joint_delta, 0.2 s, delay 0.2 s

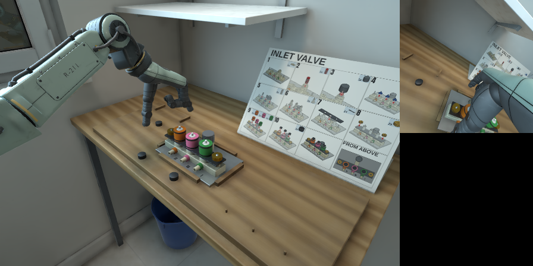R joints 36 1 111 -17 -77 25, 455 -327 137, 1 -2 -100, 45 -89 2, 83, tips 19 -13 147, 20 125 148, 8 52 90, -13 48 80. Torso joints 784. Base. Camera -176 -351 448, 85 -8 -52, -11 -99 -2

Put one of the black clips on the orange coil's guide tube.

R476517473485503525485t500511502i500488502m500500500r500500500 B500500500
